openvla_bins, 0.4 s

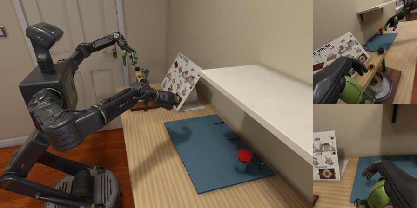R 44 -8 895, 0 30 95, 100 -2 1, 57, tips 15 11 124, 24 83 125, 6 83 125, -10 40 66, -22 39 59. L -187 -278 1287, 0 100 7, -88 -3 48, 56, tips 15 -11 124, 24 -82 125, 6 -82 125, -10 -40 66, -21 -39 60. Base. Camera 637, -1 -87 -50

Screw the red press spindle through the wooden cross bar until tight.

145 151 95 153 137 134 151 128 128 128 128 128 128 128 128 128 128 128 128 128 128 128 130 128 123 101 79 113 148 128 128 128 128 128 128 128 128 128 128 128 128 128 128 128 128 128 128
